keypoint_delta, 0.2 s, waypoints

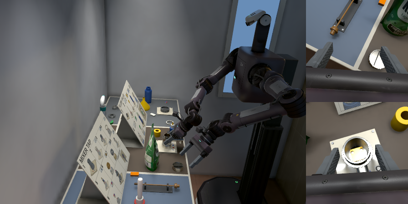R 118 801 1265, -65 75 15, 23 0 97, 68. L 198 751 1015, -66 70 -25, -36 0 93, 90. Base. Camera 860, 2 41 91, 100 -4 0

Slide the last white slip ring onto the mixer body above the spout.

R509481498 B500500500
